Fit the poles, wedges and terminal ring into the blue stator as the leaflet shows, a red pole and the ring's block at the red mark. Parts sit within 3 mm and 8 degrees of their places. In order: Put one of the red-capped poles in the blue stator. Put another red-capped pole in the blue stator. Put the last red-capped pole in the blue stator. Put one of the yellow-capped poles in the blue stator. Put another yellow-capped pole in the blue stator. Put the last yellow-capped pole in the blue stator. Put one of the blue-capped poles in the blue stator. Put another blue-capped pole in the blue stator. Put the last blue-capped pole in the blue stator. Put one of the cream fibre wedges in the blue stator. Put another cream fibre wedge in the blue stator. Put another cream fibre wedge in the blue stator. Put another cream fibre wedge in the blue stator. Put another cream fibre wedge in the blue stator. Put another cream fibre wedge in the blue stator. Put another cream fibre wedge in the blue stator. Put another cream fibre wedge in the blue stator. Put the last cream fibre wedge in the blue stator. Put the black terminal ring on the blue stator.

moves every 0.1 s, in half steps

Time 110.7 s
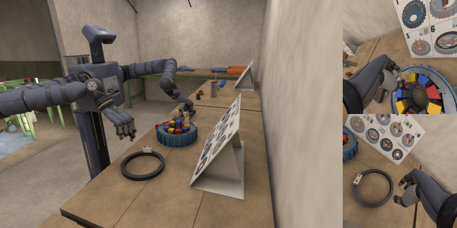C521 R452583408500600500593500462019t515523624i515570626m507544574r490541566l479539559e351542394 L517594484500600500405500470011t515470624i515435625m507455563r490458556l478458551e496530556

hold
L498516501
L498532501e501510496
L500540500
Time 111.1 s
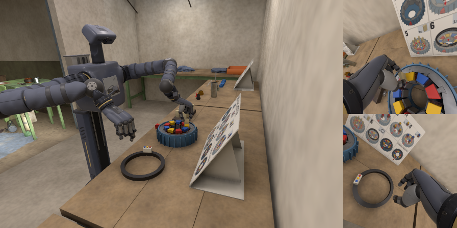C521 R452583408500600500593500462019t515523624i515570626m507544574r490541566l479539559e351541394 L517599484500600500404500470011t515470624i515435625m507455563r490458556l478458551e496531555

L500538500
L500532500
L500522500t502489497i502511497
L500512500t501496499i501504499
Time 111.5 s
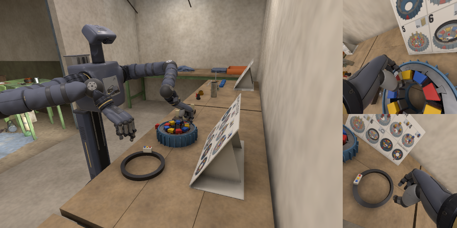C521 R452583408500600500593500462019t515523624i515570626m507544574r490541566l479539559e351541394 L517604484500600500405500470011t515471624i515435625m507455563r490458556l478458551e497535555

Lt500501500i500499500
Lt500502500i500498500
L500500500t500503500i500497500
Lt500504500i500496500
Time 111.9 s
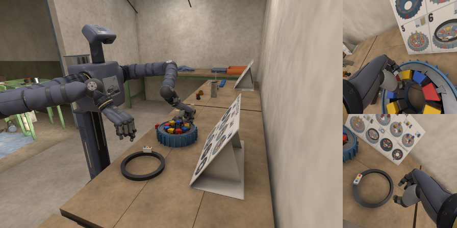C521 R452583408500600500593500462019t515523624i515570626m507544574r490541566l479539559e351541394 L517605484500600500404500470016t515473625i515431625m507455563r490458556l478458551e497535555

Lt500505500i500496500m500501505r500500503l501502502
Li500498500m500502507r500501504l500501503
Lm500502507r500502507l500502505
Lm499500506r500500504
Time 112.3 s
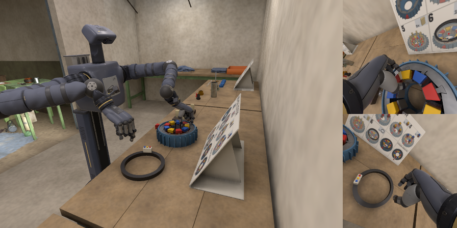C521 R451583408500600500593500462019t515523624i515570626m507544574r490541566l479539559e351541394 L517605484500600500405500470020t514478624i515428625m507457569r490459560l478460554e497535555

Lm499500504r500500504
L500498500l501500502
L500494500m500500502
L500474500r500500502l500500502
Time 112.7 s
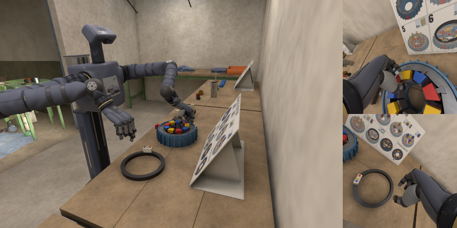C521 R452583408500600500593500462019t515523624i515570626m507544574r490541566l479539559e351541394 L517604484500600500405500470020t514478624i515428625m506457574r490459564l479461558e497535555

L500452506500502500500t501499500i500501500r500501502l500500502
L502438531500508500500t501494499i501505499m500500499r500501500l500500501e504458543
L509438563499518498500t500499500i500501500m500499500r500501501e508456580
L513458593501526497500t500496499i500504499r500500499e508468611
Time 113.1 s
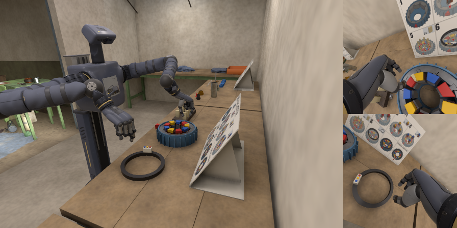C521 R451583408500600500593500463019t515523624i515570626m507544574r490541566l479539559e351541394 L518591493501600500402501479017t515475624i516430625m506457574r490460566l478461559e498527564

L515480611502530499500t500502500i499499500m500500501r500500501e503480638
L517492617500534500500e492492649
L515496618500534500500e478502653
L515498618501534497500e464510650
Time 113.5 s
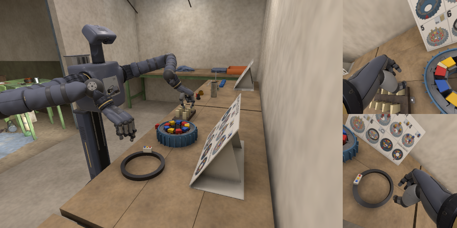C521 R452583408500600500593500463019t515523624i515570626m507544574r490541566l479539559e351542394 L521589516502600500400502501018t515476624i515430625m506457574r490460566l478461559e496525596

L514502616499534498500e449518648
L515506618500532500500
L514510616500532500500
L513520607499530498500
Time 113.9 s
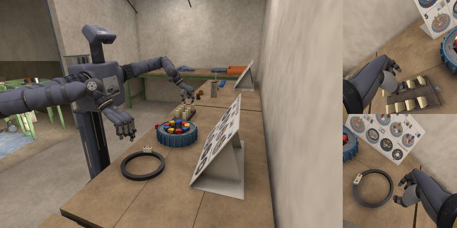C521 R452583408500600500593500463019t515523624i515570626m507544574r490541566l479539559e351541394 L525591544503600499404503529018t515476624i515430625m506457574r490460566l478461559e483531627

L513530593499526498500
L509540558501518497500
L505542526
L502528506
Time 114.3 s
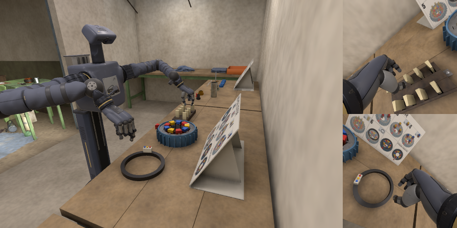C521 R451583408500600500593500462019t515523624i515570626m507544574r490541566l479539559e351541394 L527599555504600499408504539018t515476624i515430625m506457574r490460566l478461559e472538639

hold
hold
L498498501
L500502500
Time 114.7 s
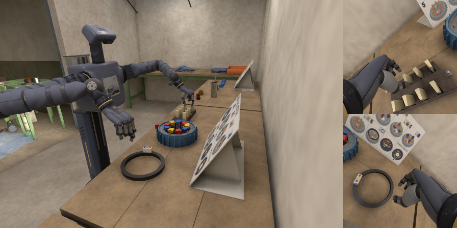C521 R451583408500600500593500462019t515523624i515570626m507544574r490541566l479539559e351541394 L526600555504600499408504539018t515476624i515430625m506457574r490460566l478461559e472538639

L500516500499502503500
L500528500t500497500i500503500e503500497
L500530500t500496500
L500522500i500504500
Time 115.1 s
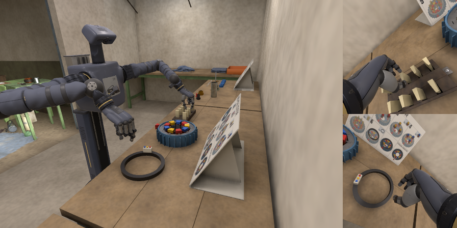C521 R452583408500600500593500462019t515523624i515570626m507544574r490541566l479539559e351542394 L527604554503600498408503540015t515474624i515432625m506457574r490460566l478461559e473538638

L498512501t500497500i500504500
Lt500497500i500504500
Lt500501500i500501500
Lt500495499i501505499m500500499r500500499
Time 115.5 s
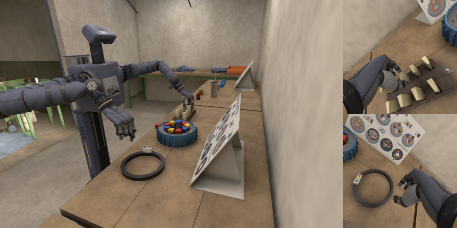C521 R451583408500600500593500462019t515523624i515570626m507544574r490541566l479539559e351542394 L526606554503600498408504540013t515473624i515434625m506457574r490460566l478461559e473539638

L501502502t501489497i502511497m500500497r500500497l500500497
Lt501486496i502514496l501500497
L500496500m500500497r500500497
L500474500t501486497i501514496m500500497r500500497l501499498
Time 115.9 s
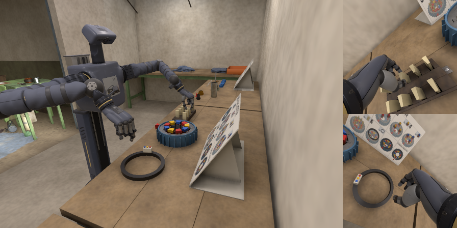C521 R451583408500600500593500462019t515523624i515570626m507544574r490541566l479539559e351542394 L526606555503600498408503539010t515471624i516435625m506457571r490460563l479461556e473539639

L502446499m500500497l500500498
L501420496t501486496m500500497r500500497l500500498
L497404484m500500497r500500497l500500498
L492412452e527458468
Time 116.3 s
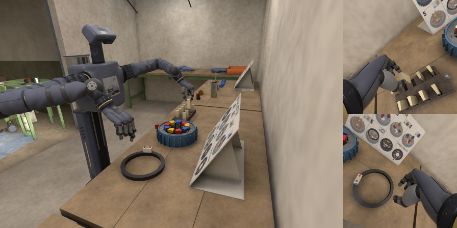C521 R451583408500600500593500462019t515523624i515570626m507544574r490541566l479539559e351542394 L526590553503600498408504539010t515471624i515435625m506457567r491460560l479460554e472536639

L490434415m500500497r500499497l500499498e551448440
L488462390e566450414
L487482380e567458399
L486492378m500499498r499499499l500499499e563466388
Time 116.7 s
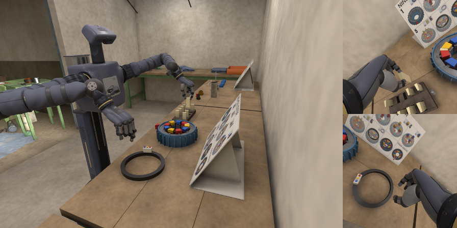C521 R452583408500600500593500462019t515523624i515570626m507544574r490541566l479539559e351542394 L523580528503600498408503540010t515471624i515435625m507457564r491459557l479459552e484525622

L485496376e555472384
L485500376e545478379
L485502376m500499500r500498499e535482378
L485506376499500498500
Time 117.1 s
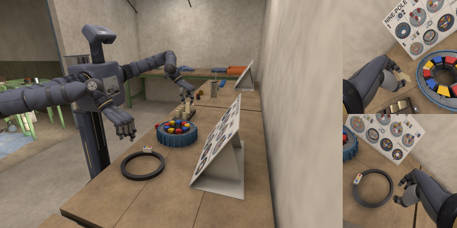C521 R452583408500600500593500462019t515523624i515570626m507544574r490541566l479539559e351541394 L520580501503600498408503539011t515471624i515435625m507455563r490458556l478458551e495520596

L486506378
L486508384
L486512397e500506394
L491524429e496508427
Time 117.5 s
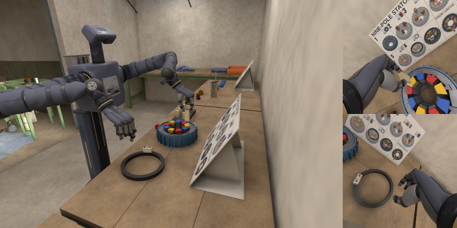C521 R452583408500600500593500462019t515523624i515570626m507544574r490541566l479539559e351541394 L517582479503600499408503539011t515471624i515435625m507455563r490457556l478458551e497521570

L496532463
L500522487
hold
hold
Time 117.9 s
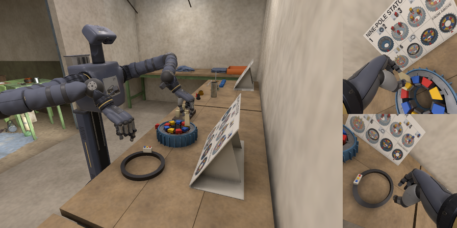C521 R452583408500600500593500462019t515523624i515570626m507544574r490541566l479539559e351542394 L517586474503600498408504539011t515471624i515435625m507455563r490457556l478458551e497523565

hold
L498500501
L499502503499502503500
L501504502
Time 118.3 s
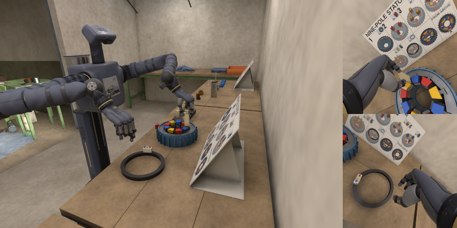C521 R451583408500600500593500462019t515523624i515570626m507544574r490541566l479539559e351542394 L517587474503600498408503540011t515471624i515435625m507455563r490457556l478458551e497523565

L501506502499502503500
L500508500
L500510500
L500512500
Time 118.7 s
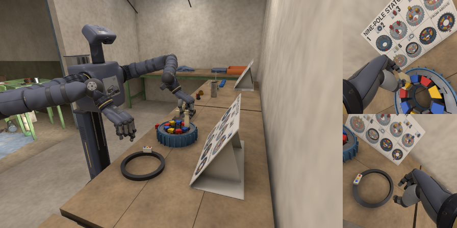C521 R451583408500600500593500462019t515523624i515570626m507544574r490541566l479539559e351542394 L517589474502600497409503541011t515471624i515435625m507455563r490457556l478458551e497524566

L500512500
L500512500
L500510500
L498510501
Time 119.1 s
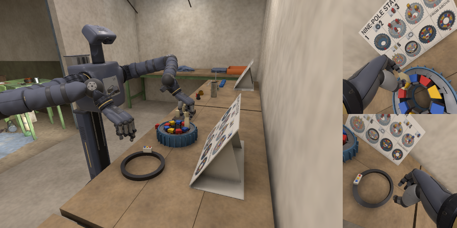C521 R452583408500600500593500462019t515523624i515570626m507544574r490541566l479539559e351542394 L517591474502600497409503541011t515471624i515435625m507455563r490457556l478458551e497526565

L498510501
L500510500
L500510500
L500510500
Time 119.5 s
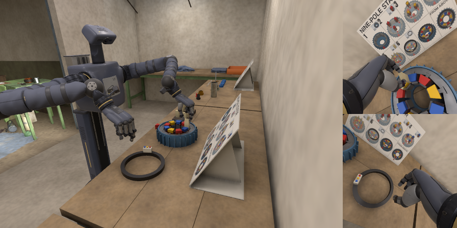C521 R452583408500600500593500462019t515523624i515570626m507544574r490541566l479539559e351542394 L517593475502600497409503541011t515471624i515435625m507455563r490457556l478458551e498527565

L500508500
hold
hold
hold
L500514500
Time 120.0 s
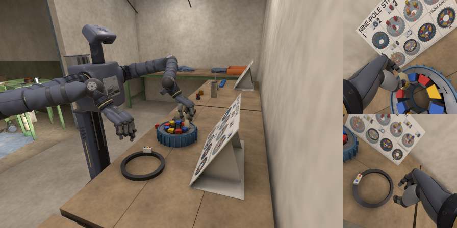C521 R451583408500600500593500462019t515523624i515570626m507544574r490541566l479539559e351542394 L517594474502600497409503541011t515471624i515435625m507455563r490457556l478458551e498528565

L500532500
L502540499e502514493
L502538499
L500530500
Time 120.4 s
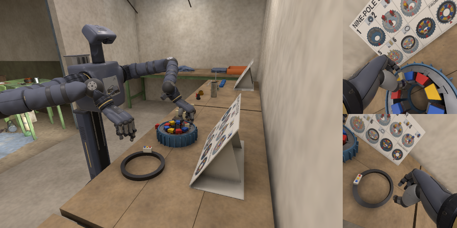C521 R452583408500600500593500462019t515523624i515570626m507544574r490541566l479539559e351541394 L517602474502600497409503541011t515471624i515435625m507455563r490457556l478458551e498531564

L498524501t500490497i502511497
L500512500t500496499i500504499
Lt500501500i500499500
Lt501502500i500498500
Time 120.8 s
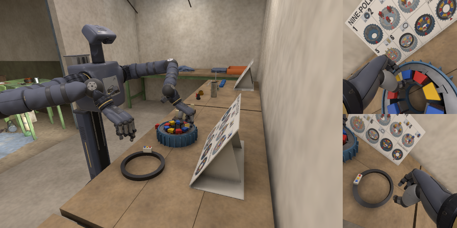C521 R451583408500600500593500462019t515523624i515570626m507544574r490541566l479539559e351541394 L517605474502600497409503541013t515472624i515434625m507455563r490457556l478458551e498533563

Lt501503500i500497500
Lt500504500i500496500
Lt500503500
Lt500502500m500501505r500501502l500500503
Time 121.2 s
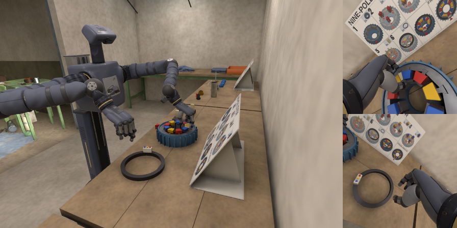C521 R452583408500600500593500462019t515523624i515570626m507544574r490541566l479539559e351541394 L517605474502600497409503541019t515476624i515430625m507455563r490457556l478458551e498533563

Li500499500m500502507r500502506l500501503
L500498500t500501500m500502508r500501504l501502506
L500494500m500500503r500503504l500501503
L500474500m500500502r500502504l500500503
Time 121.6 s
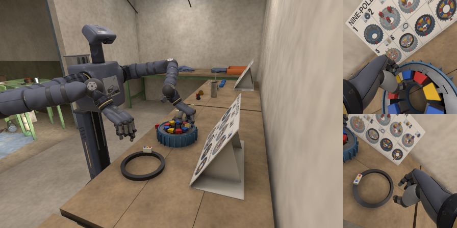C521 R452583408500600500593500462019t515523624i515570626m507544574r490541566l479539559e351541394 L517604474502600497409503541019t515477624i515429625m507457571r490459561l478460556e498533564

L500454506i500501500m500499503r500501505l500501503
L502440531t500495499i501505499m500500502r500499503l501501502
L504438560t500499500i500501500m500500502r500499502l501501502e498458562
L506458591502500499500t500497500i500504500r500499500l501500500e497466590
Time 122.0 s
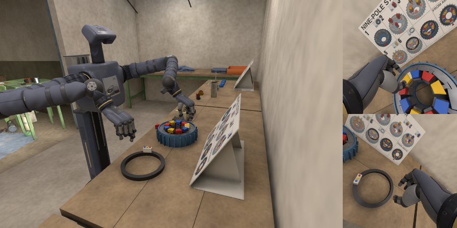C521 R451583408500600500593500462019t515523624i515570626m507544574r490541566l479539559e351541394 L517594479502600497409503541016t515475624i515431625m507457573r490460565l479461559e498526572

L508480609t500502501i500498501l500500501e494484608
L510492615500498500500i500499500e489496616
L510496617500498500500r500500501e480500615
L508500618e472506615
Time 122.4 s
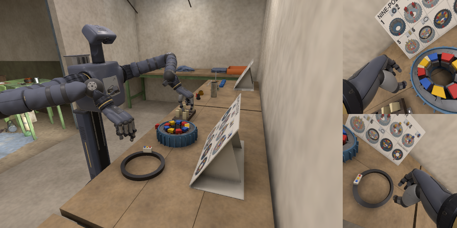C521 R452583408500600500593500463019t515523624i515570626m507544574r490541566l479539559e351542394 L519589505503600497408504540018t515476624i515430625m507457574r490459566l479461560e496524596

L508502616e463512614
L508506616502498499500e455518610
L509510613e448522607
L508520605
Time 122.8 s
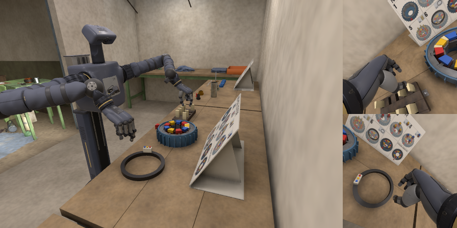C521 R451583408500600500593500462019t515523624i515570626m507544574r490541566l479539559e351542394 L521591531503600498408504539018t515476625i515430625m507457574r490460566l479461560e486528621

L505530589
L504540556
L502542525
L502528506
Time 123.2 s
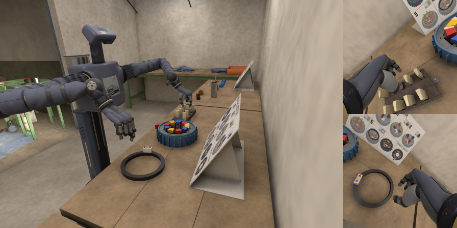C521 R451583408500600500593500462019t515523624i515570626m507544574r490541566l479539559e351542394 L522598544503600498408504539018t515476625i515430625m507457574r490460566l479461560e479534632

hold
hold
hold
hold
